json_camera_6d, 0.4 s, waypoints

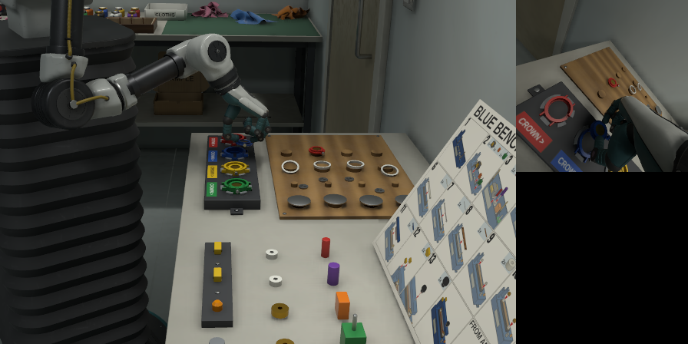R -30 -61 1438, -13 95 30, 96 4 28, 13, tips 18 27 107, 18 66 108, 6 43 68, -10 41 61, -22 40 55. Base. Camera 551, 2 -92 -39
{"arm": {"position": [-0.030, -0.061, 1.438], "rotation": [-0.254, -0.319, 0.913, 0.959, 0.040, 0.281], "gripper": 0.013, "thumb": [0.018, 0.027, 0.107], "index": [0.018, 0.066, 0.108], "middle": [0.006, 0.043, 0.068], "ring": [-0.010, 0.041, 0.061], "little": [-0.022, 0.040, 0.055]}, "base": [0.000, 0.000, 0.000]}

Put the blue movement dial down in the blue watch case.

{"arm": {"position": [-0.052, -0.057, 1.435], "rotation": [-0.301, -0.309, 0.902, 0.943, 0.044, 0.330], "gripper": 0.010, "thumb": [0.018, 0.028, 0.105], "index": [0.018, 0.064, 0.107], "middle": [0.006, 0.043, 0.069], "ring": [-0.010, 0.041, 0.061], "little": [-0.021, 0.040, 0.055]}, "base": [0.000, 0.000, 0.000]}
